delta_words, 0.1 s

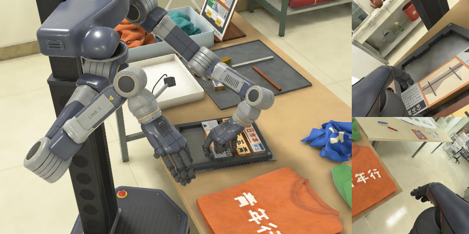R -36 797 869, 0 100 0, 72 0 -69, 96, tips 15 -12 123, 21 106 124, 4 106 125, -13 107 122, -28 104 102. L 111 1030 1183, 0 100 0, 98 0 19, 61, tips 15 -10 124, 24 -86 125, 6 -86 125, -10 -40 63, -22 -40 56. Base. Camera 1063, -2 60 80, 100 4 0

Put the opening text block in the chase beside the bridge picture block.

R right 0r500500500 L right 1 down 1 tipaway 0 open 9t501510499i500500500m500500500r500500502l501500502 B500500500
